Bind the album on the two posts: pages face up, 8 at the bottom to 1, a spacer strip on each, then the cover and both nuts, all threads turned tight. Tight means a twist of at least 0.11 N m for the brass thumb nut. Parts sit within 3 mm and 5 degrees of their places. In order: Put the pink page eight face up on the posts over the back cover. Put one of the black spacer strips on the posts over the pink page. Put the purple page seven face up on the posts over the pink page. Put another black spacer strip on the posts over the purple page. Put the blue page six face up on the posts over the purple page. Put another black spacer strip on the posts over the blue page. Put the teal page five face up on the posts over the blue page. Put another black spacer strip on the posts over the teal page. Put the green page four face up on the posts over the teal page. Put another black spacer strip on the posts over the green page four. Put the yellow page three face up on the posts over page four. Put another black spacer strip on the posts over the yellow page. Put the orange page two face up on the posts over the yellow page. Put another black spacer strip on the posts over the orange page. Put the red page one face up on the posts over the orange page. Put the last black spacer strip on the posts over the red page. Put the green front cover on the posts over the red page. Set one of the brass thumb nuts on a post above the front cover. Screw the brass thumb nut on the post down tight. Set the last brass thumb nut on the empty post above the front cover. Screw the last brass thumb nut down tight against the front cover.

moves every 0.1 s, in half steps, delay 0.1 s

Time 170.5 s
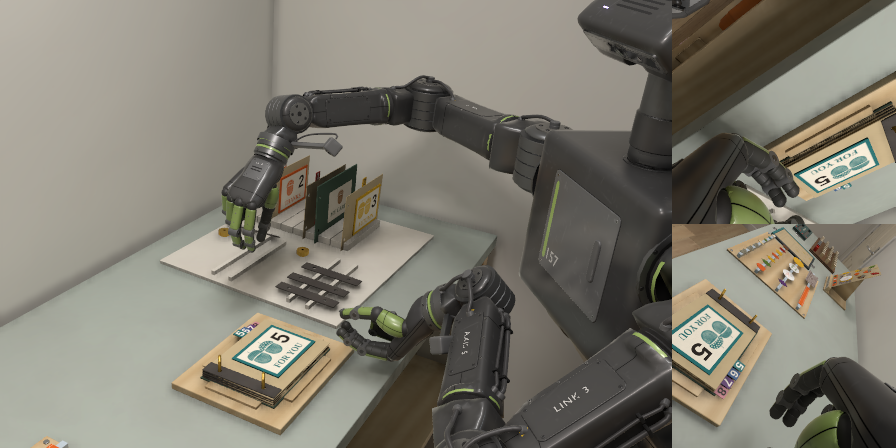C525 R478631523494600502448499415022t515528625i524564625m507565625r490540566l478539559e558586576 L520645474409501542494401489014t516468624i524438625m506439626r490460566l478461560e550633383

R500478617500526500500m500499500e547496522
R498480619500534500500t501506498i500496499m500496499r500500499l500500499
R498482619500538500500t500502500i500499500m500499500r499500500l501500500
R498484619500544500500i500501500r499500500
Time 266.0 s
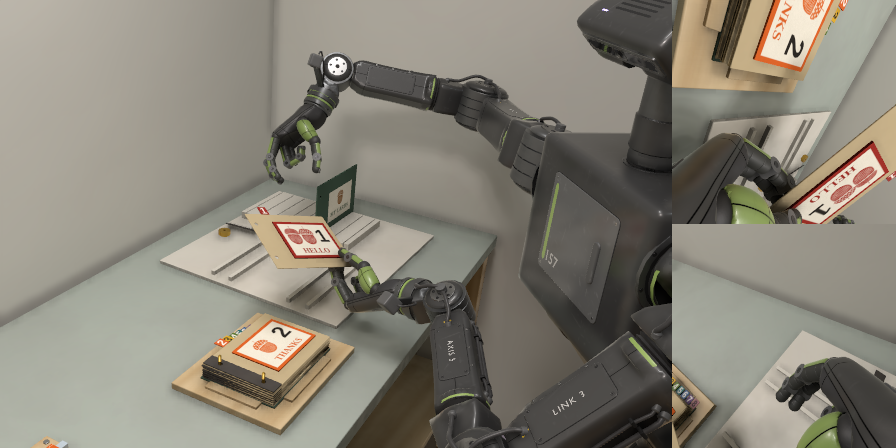C525 R489620564520577439403526501060t515509624i524584625m506585625r490540564l478539558e578586583 L516635504441467573538408489000t515461624i524445625m507447625r490458557l478458552e558644396

R445534539536462528500r500500502 L491486456513472451500e466464504
R445536539536460528500 L490486458511472453500e453450503
R445536539539460528500 L489486457511472453500e453444500
R448536539539462528500 L486498451510474457500e464456488
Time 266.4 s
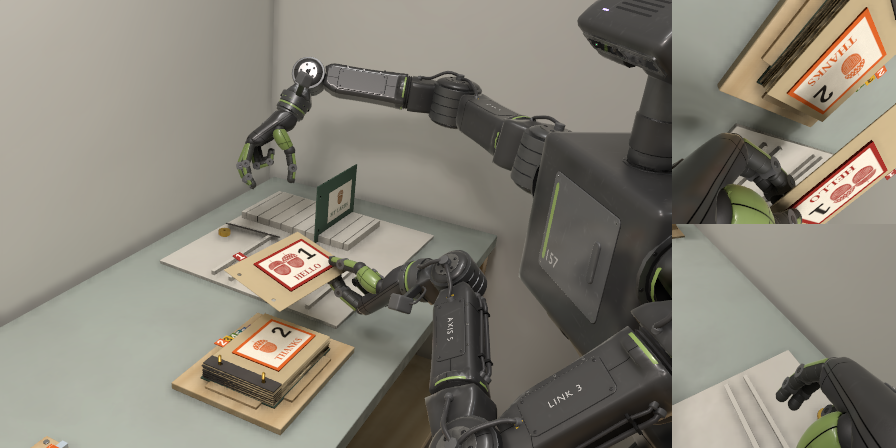C525 R478628573517592464403511480061t515509624i524584625m507585625r490540566l479539559e565585579 L513634496421484559509401486000t515461624i524445625m507447625r490457557l478458552e549635395

R449536537536462528500 L481512447509478464500r500500501e487482479
R453546536536464526500 L483524454506486479500
R457554531532468524500 L486530465503494491500
R477560519519480515500 L494522480
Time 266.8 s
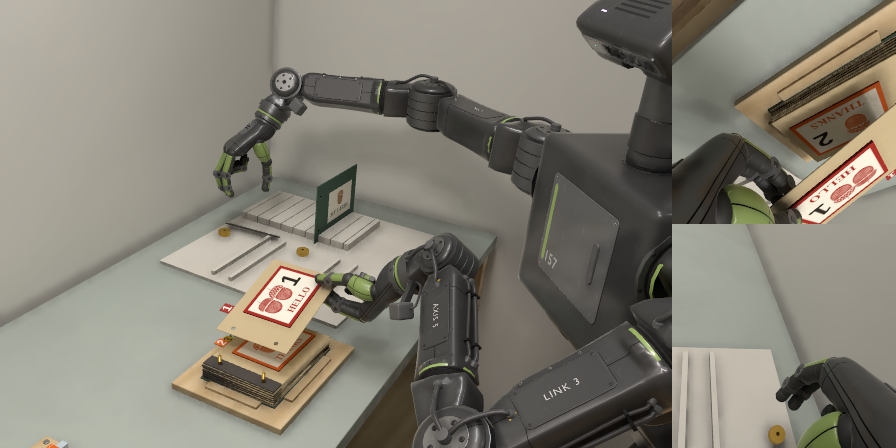C525 R466638582505600494410501456061t515509624i524584625m507585625r490540566l479539559e554587574 L509638485412500547489403480000t515461624i524445625m507447625r490458557l478458552e549634389

R493556507509492505500
R503532500
R504508498
hold
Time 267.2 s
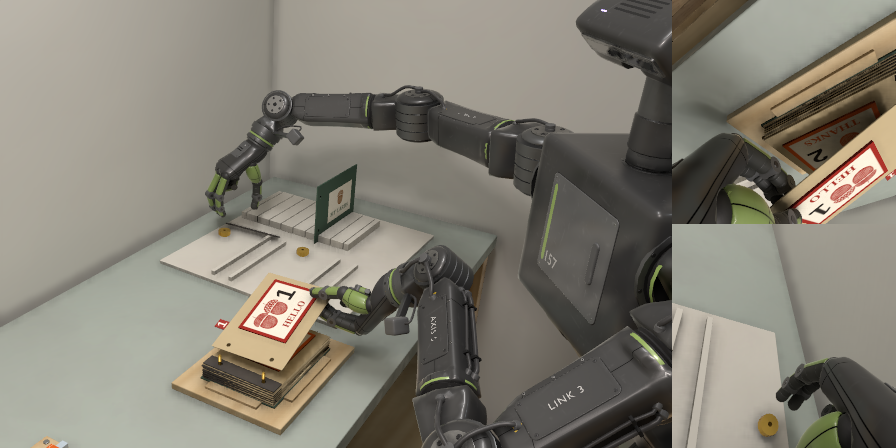C525 R464649585501600500413501450061t515509624i524584625m507585625r490540566l479539559e553590573 L508640484411501546489403481000t515461624i524445625m507447625r490458557l478458552e549634388

hold
hold
hold
L501498499
R504494498
